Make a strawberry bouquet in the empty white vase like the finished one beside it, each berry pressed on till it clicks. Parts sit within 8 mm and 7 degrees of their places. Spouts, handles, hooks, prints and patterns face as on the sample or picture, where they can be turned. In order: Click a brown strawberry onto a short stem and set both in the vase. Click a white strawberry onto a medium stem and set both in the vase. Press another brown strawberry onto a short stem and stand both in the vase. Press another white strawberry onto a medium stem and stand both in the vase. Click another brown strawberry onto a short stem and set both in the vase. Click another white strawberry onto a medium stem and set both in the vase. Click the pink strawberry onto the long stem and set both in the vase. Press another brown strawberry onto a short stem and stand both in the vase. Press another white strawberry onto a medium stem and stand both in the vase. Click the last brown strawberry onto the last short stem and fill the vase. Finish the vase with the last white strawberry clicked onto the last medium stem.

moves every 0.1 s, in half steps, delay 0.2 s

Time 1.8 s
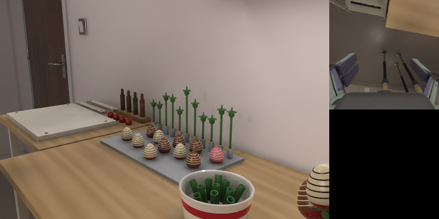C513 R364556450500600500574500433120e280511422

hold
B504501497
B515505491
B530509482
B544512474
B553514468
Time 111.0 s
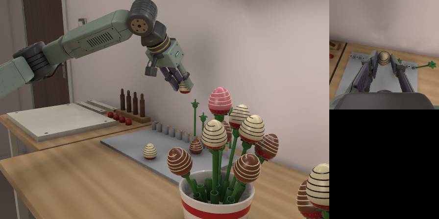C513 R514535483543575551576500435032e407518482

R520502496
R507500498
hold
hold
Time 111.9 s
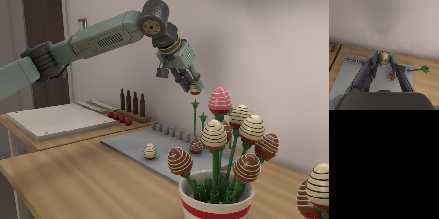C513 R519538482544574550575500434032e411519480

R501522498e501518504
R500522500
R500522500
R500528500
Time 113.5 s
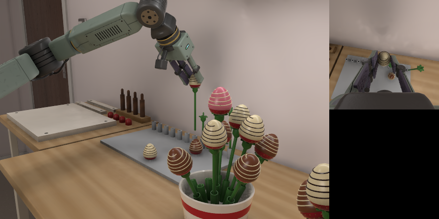C513 R519530481546574549574498433032e411516479

R459456421497524495500
R460462413495528496500
R464468407492528497500
R468474402492528497500
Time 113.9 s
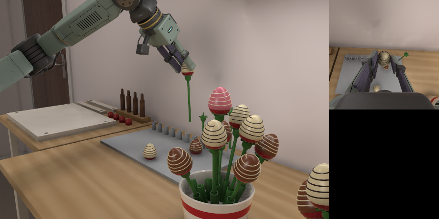C513 R511519467556573539562494422032e405514481

R473480400495530496500e506510502
R480486398493532496500e515516501
R491494396493532496500
R500500401493528496500
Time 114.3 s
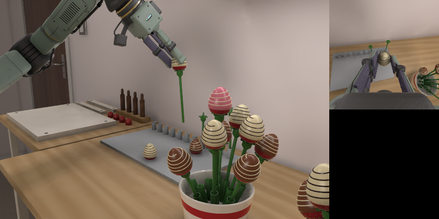C513 R504514446565572523543489410032e403514482

R505506398493528496500
R511512400495528496500
R518516405495528496500
R523520408495526496500e548524484
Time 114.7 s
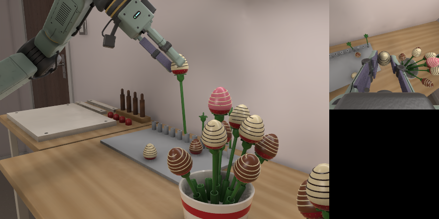C513 R504514424571571505523484404032e409516480

R523522419496522494500
R524522428496520494500
R521520439497516497500
R515516455497512497500
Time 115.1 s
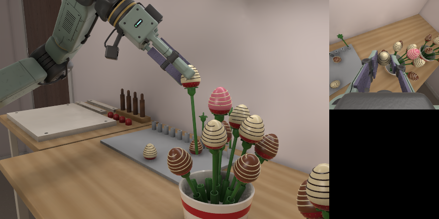C513 R509519405573568490505480402032e418520477

R509510473
R503504492
hold
hold
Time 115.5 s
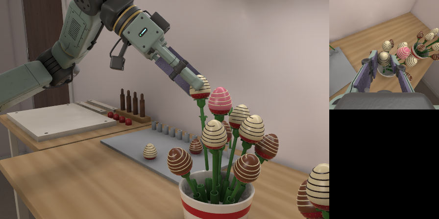C513 R512521397573567484497479402032e423522474

R500504500502500501500
R499510497
R499516496
R501522496
R504528495
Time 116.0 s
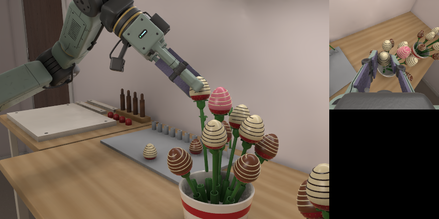C513 R511522396573567484497479402032e423522474

R503532492
R503532492
R502530494e506520502
R501524496
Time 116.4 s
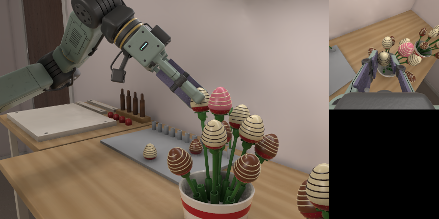C513 R512528395573567484497480402032e424525475

R501516496
R501508498
hold
hold
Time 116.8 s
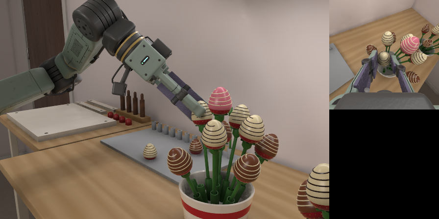C513 R512533394573567484497479402032e425528475

hold
R500500500500500500518
hold
hold
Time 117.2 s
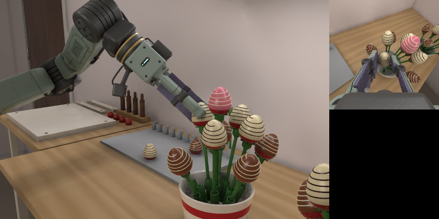C513 R512534394573567484497479402032e425528475

hold
hold
hold
R488502504501498503500
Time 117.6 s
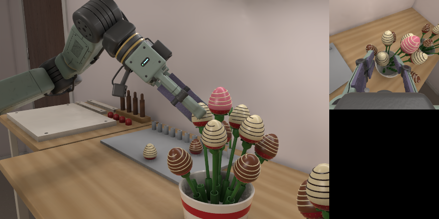C513 R512534394573567484497480402050e425528475

R467504510501496504500
R453508520503494505500
R450514536504492508500
R457520551503490510500
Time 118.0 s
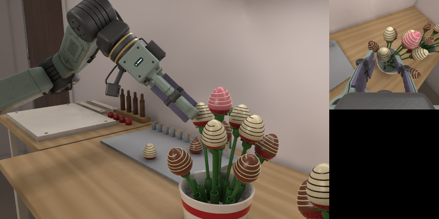C513 R508534395572568486500480402050e423528476

R472526564502486511500
R488534578504484514500e465518522
R503540590506482515500
R514540596506482513500
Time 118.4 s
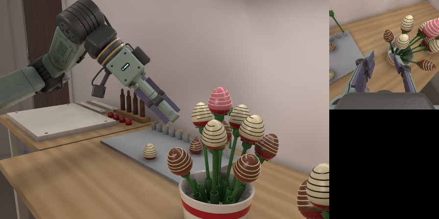C513 R500539408568573494510483402050e414528481

R521542600506480513500
R527542600506480513500
R532540599506480513500
R536540599504480512500e499510502
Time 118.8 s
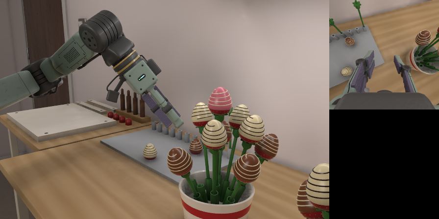C513 R503548429560580506525488404050e407531485

R539540598504480512500e507508498
R537538591505482510500e512504496
R536534586506484508500e512504496
R534530575506486506500e516508495
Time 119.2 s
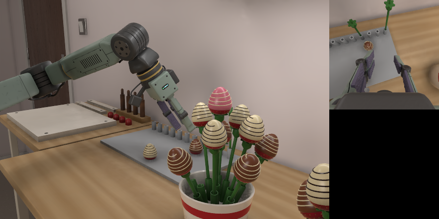C513 R511557450550585516539494408050e407533485

R528526560504490506500e515502494
R519518538503492503500e510498495
R509506516e505502497
hold
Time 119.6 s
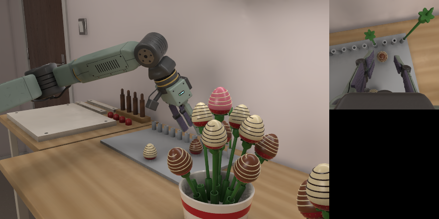C513 R518564465544587523548499412050e410534484

hold
hold
hold
R498522499
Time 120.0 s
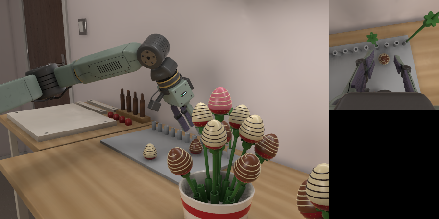C513 R519564466544587524549500413050e411534484

R498542499
R500550500
R500544500
R500532500
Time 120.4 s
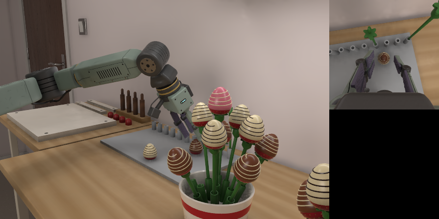C513 R518570466544587524549500413050e410537484

R500520500500500500478
R500510500
hold
R500500500
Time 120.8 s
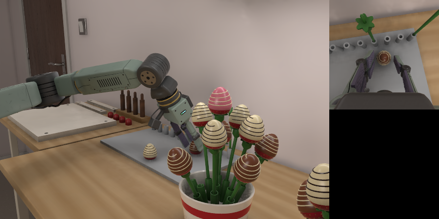C513 R518576466544587524549500413047e409540485

hold
hold
hold
R496476499
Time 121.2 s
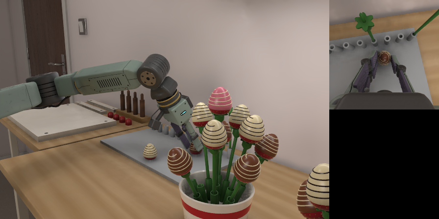C513 R518576466544587524549500413033e409540485

R492448497
R492428497500500500495e504466495
R496420501e509468492
R501416504
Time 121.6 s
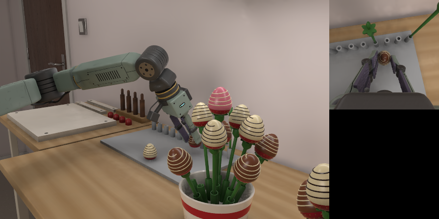C513 R517569466544586524549500413032e409537485

R505418510
R511424516
R518436523
R521454530
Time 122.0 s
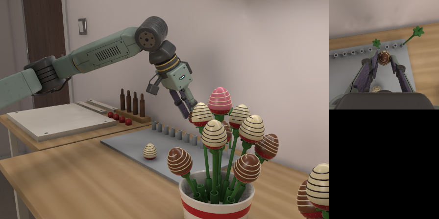C513 R518551467544587524548500413032e411529483

R523470533
R523488533
R521502530
R513506519
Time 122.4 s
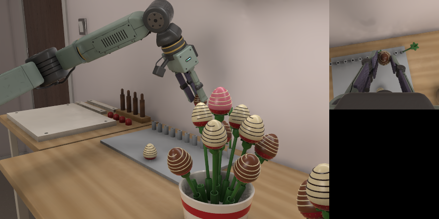C513 R522542474544587524549500413032e414523480

hold
hold
hold
R499514497
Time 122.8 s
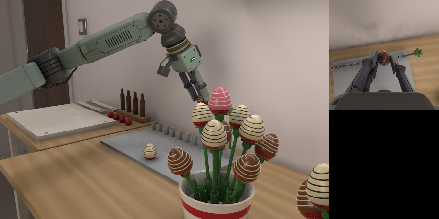C513 R525543477544587524549500413032e416524479

R499526497
R500528500
R500526500
R500524500
